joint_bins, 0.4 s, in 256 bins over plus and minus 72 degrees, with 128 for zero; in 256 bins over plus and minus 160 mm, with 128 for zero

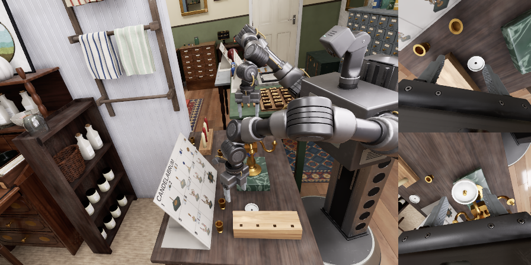R joints 143 31 -109 128 -67 40 132, 385 -191 283, 1 3 -100, -83 55 1, 68. L joints 119 6 -129 91 -54 27 -71, 565 103 113, 2 0 -100, -90 -43 -2, 76. Torso joints 582. Base. Camera 728 692 780, -9 -85 -51, -97 19 -15

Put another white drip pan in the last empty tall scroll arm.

133 128 129 122 124 136 122 176 125 134 130 148 129 115 99 177 127 128 128 128
